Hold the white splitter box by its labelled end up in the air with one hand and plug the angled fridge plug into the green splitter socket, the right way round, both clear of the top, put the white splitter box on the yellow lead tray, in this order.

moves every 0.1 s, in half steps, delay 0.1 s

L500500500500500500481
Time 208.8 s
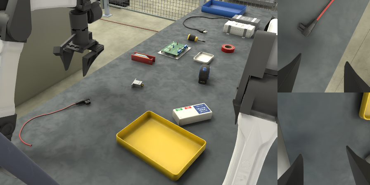C536 R574624379498600498413500550075 L445625452500600498413500549075

R496502506501502502500 L501502497501502497500
R490506516500506504500 L501504493505506496500
R486510531500514509500 L499508485509510491500
R480514550502522513500 L497510479515516486500
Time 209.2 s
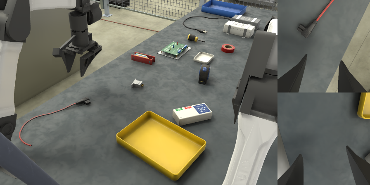C536 R573624381496600498415498552075 L445626452501600500414501551056

R474516561502528514500 L497514475520520482500
R469520566503530516500 L498518472522520481500
R469520566502530517500 L497520470520520482500
R469520566502530517500 L497522470520522482500
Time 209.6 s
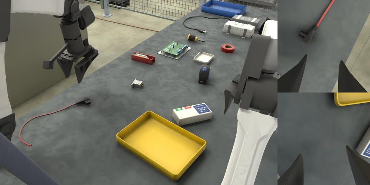C536 R568627394486599502428488569075 L444630446514598513422503562056

R469520570502532517500 L494524469520522482500
R471520574504532518500 L491522473522520481500
R473522573504530518500 L493522472521518479500
R470522568503530516500 L495522471519520480500
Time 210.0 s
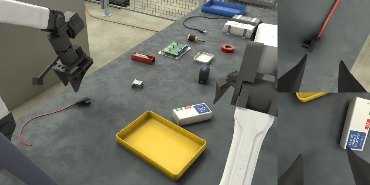C536 R563631407476597509447479582075 L443635441529593523431503573056

R469524566502530517500 L493522472520520482500
R469522566502530517500 L493522477521520483500
R474520557502524514500 L495518480517516485500
R481516543503518510500 L498514486513512489500
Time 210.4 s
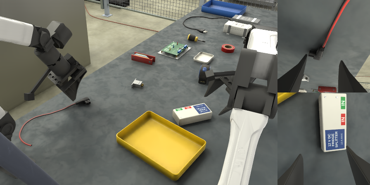C536 R558634418469594515464474590075 L442639436541586529440501580056

R488510526501510506500 L498508492
hold
R495506509
hold
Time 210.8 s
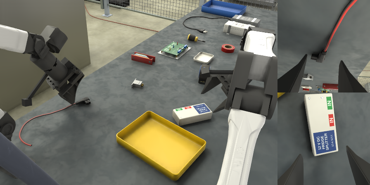C536 R557635422468593518470472591075 L442640435544584531443500582056

hold
R495510503496502502500 L504502505501504497500
R496516500494504501500 L511506513501506497500
R495526503488506499500 L519514517499508498500
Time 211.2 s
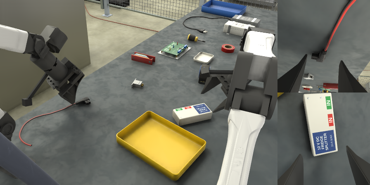C536 R556635422468593518471473592075 L442640436546584530444500583056

R492538506484508499500 L526518523500510500500
R490546507487508500500 L526522523502510499500
R489548505489506501500 L524530517502506499500
R489540505 L519530511
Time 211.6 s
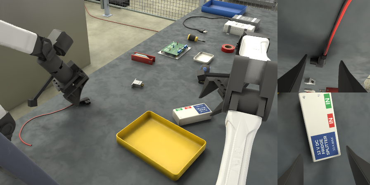C536 R555640423469594513475479595075 L446645438546584527448501586056

R489530505497502499500 L513526505
R492524502499502498500 L506520499498500501500
R493520499
R496506502501500497500
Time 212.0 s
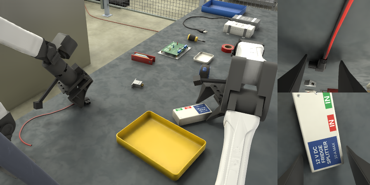C536 R554647424469594511476481595075 L448649440547584528449500586056

hold
hold
R498494505503500496460 L498508496499500503460
R498494505503500496460 L498508496499500503460
R498494505504500498460 L498508496499500503460
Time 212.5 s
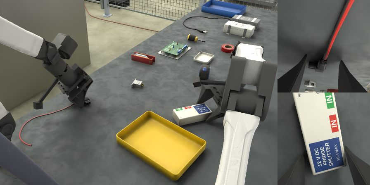C536 R554647424469594511476481595059 L448649440547584527449501586051

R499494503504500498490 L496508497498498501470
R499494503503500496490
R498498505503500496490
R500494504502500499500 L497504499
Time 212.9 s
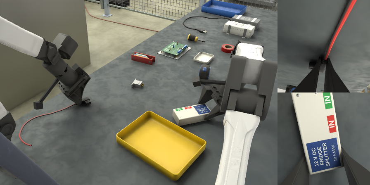C536 R553647424469594511477481595056 L449649440547584527449501586011

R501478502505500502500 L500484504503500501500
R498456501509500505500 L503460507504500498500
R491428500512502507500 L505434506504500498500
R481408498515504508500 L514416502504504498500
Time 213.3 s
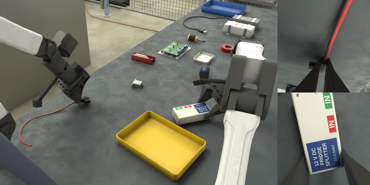C536 R553644423468594513477479595056 L448645440547584527449501586012

R458408487513506509500 L529420491503510501500
R434422474505508511500 L549436477501516506500
R414440459496508511500 L567446463500524509500
R399452451492510511500 L580450459500528509500
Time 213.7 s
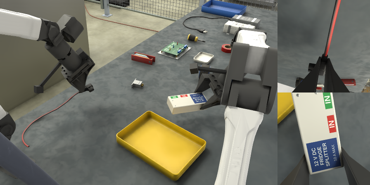C536 R546631420465592518482475595056 L455632436547585523457499590011

R394456445488512512500 L584456457498530510500
R396458446488514512500 L585458455498530510500
R405460450488514512500 L585460455499532512500
R413462453490512511500 L583462456501530511500
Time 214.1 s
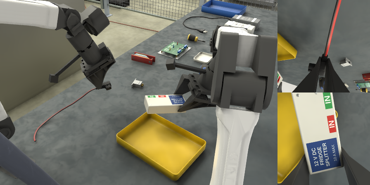C536 R527626409461591511491484598056 L472623428546588513477498597011

R430468465494508510500 L575470457499524507500
R448476476497506508500 L561480460500516504500
R469482486499504507500 L544492472
L530498483
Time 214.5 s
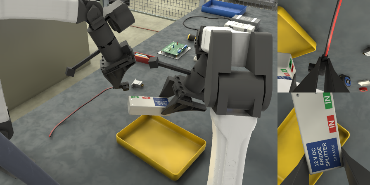C536 R516624403459591508496490599056 L485618420544590506491497600011

R488482499 L518500491
L507498497500500500500
hold
hold
L501500497498500505500
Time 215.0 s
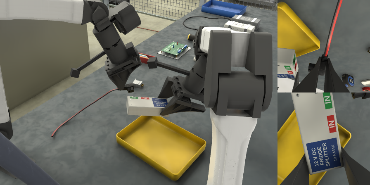C536 R515624402459591507496491599056 L488618418543590506492497600011

L502502495495500509500
L505504491491502513500
L506504488489504519500
L506506486486504522500
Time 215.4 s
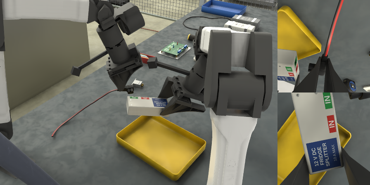C536 R515624402459591507496491599056 L488619417537593502493501600011

L506506484487504524500
L505506482488502521500
L506504480489502519500
L505502482493500512500
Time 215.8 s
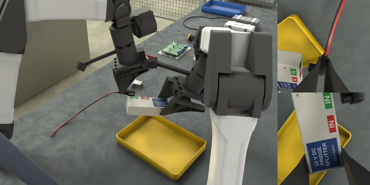C536 R515624402459591507496491599056 L488620414522597493495508599011

L505502487495500507500
L504502489
hold
hold
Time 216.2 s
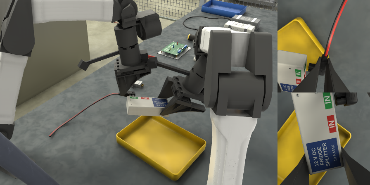C536 R515624402459591507496491599056 L489620413519598491495510599011

hold
R491484500 L503500496501500502500
R491484500503502505500 L504500494
R491484500 L505500493498502501500
R491484500503504505500 L505500493497504499500
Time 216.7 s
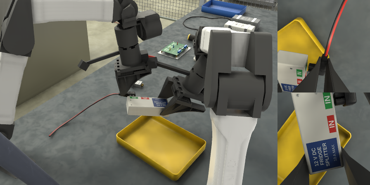C536 R515624402459591507497491600056 L489619412519598492495509599011

L505500493497504499500
R492482502503504505500 L504502494497504499500
R494480510504504505500 L504500489496504500500
R495478518509506505500 L503502483494504501500
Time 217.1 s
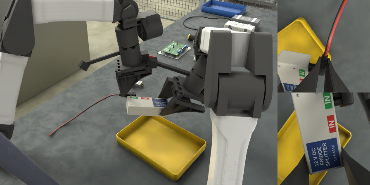C536 R515624402459591507498492600056 L489619412519598491496510599011

R500480529512508506500 L500502473489504501500
R502484537513510505500 L498504463486504502500
R501484539 L497504461484504503500
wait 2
R497484521507506505500 L497504484495502503500
R493486508503502507500 L494504501502500504500
R492486506 L493504503503500505500
R495488507
R495488509504502505500 L497502495496500502500
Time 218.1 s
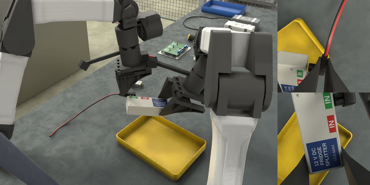C536 R515624402458591507499492600056 L489620412518598492496508600011

L501502493
R497488508504502505500 L501502493496500500500
R496488511 L499502494
L500502491
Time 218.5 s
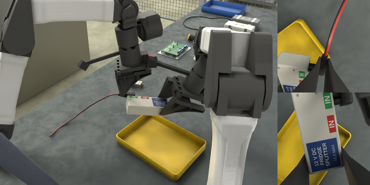C536 R515624403458591508499491600056 L488619412518598491496510599011

R498488514507502505500 L500502491496500500500
R498486519509504505500 L500502487493502499500
R499486525511504504500 L499500480491502500500
R501486535515508504500 L500500471487502500500
R503484543517510503500 L499500465483502502500
R503484543 L498498463
R503484543
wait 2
R497486517510502506500 L499500476489500501500
R491488495503496507500 L498500487494498501500
R489488492502496508500 L497500490
R492490497501498506500
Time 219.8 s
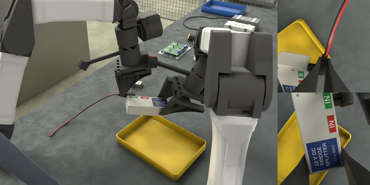C536 R515623402457590507497491600056 L488619412518598491496510599011

R495490503503502505500
R496490506
R494488505 L498500492496502500500
R494488505503502505500 L500500491
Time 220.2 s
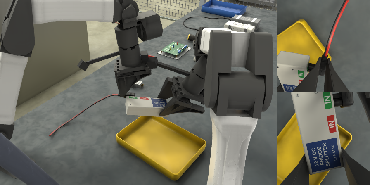C536 R515624402457590507497491600056 L488619411518598490496511599011

R495488507503504505500
R495488509 L498500492496502500500
R498486514504506505500 L498500486494502501500
R497484521507506505500 L497500479491502500500
R499484529511510504500 L497498470487502502500
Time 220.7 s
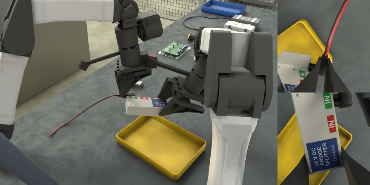C536 R515624402457590507498491600056 L489619410518598488497512599011

R502484537513510505500 L493498463484502503500
R503484539 L494498465
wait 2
R504482545515512504500 L494494456485502501500
R506480550518512505500 L493490448484504499500
R506480555520514506500 L494488445482504491500
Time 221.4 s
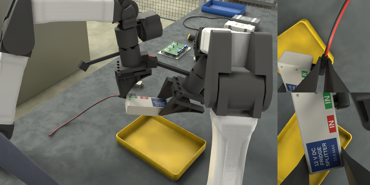C536 R515624402457590507499491600056 L489619410519597487496514599011

R507478561522516505500 L494488445481504485500
R508478563 L495488443479504479500
R509478565522516505500 L495488438475504476500
R511476568525518506500 L493488435473506475500
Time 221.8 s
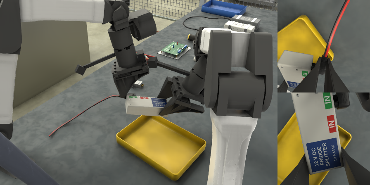C536 R515624403457590508499491600056 L489619410529595490497512599011

R510476571 L492488433474508477500
L491488431473510484500
L493488430472510492500
hold
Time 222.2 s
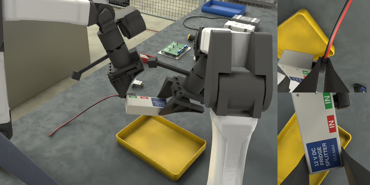C536 R515623403457590508499491600056 L489619410541591491497511599011

hold
R510474577529520504500 L492488419466516503500
R512468585533522504500 L493488403461520506500
R518460611542528504500 L489484376448526507500
R526452636551534504500 L485480349436534506500
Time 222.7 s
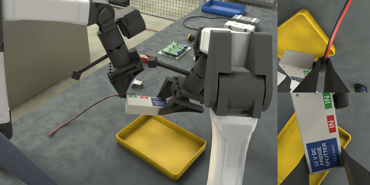C536 R515623403457590509499490600056 L489619409539591490499512599011

R532438660561542506500 L480474321424540503500
R538424681569546509500 L474468297414542506500
R542412697576550510500 L469464282406542507500
R544402707581552512500 L464460273402542509500
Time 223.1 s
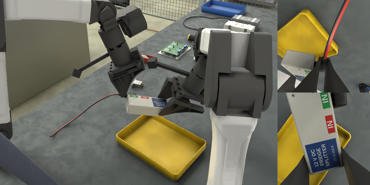C536 R515624404458590509501490599056 L489618407539591485504514599011

R543398710584552513500 L462460272401538512500
L461462275404532513500
L461464275405530515500
R537396702580548515500 L460466282408528516500
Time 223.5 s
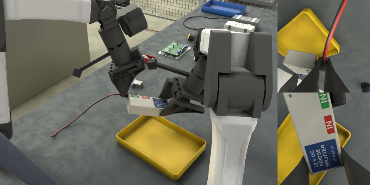C536 R516625404460591510501490599056 L490617407540590484505515599011

R528410678571542515500 L465476311420526514500
R517426647558534514500 L471486347436526511500
R509440616546526513500 L476492381451520508500
R500454584535518512500 L483498413466514508500
R492462553524510513500 L486504447479508508500
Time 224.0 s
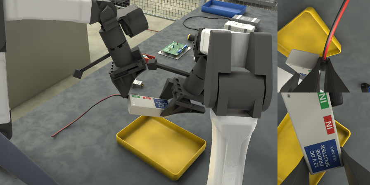C536 R516625404461591509501490600056 L490618406541590485503515599011

R486470522511502513500 L488508479492500506500
R481474493502496513500 L490508507503494505500
R477478471495490513500 L492508530512490506500
R479478470494490514500 L493506532513492505500
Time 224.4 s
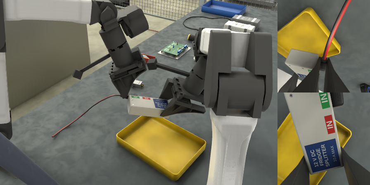C536 R516625402460592507499492600055 L491618408540591488501512599011

R482478476495492513500 L494506525511494504500
R482478491502496513500 L494506512506496504500
R486476502506500513500 L493506499500498504500
R485476505 L494508496499500503500
hold
L493508499500498504500
hold
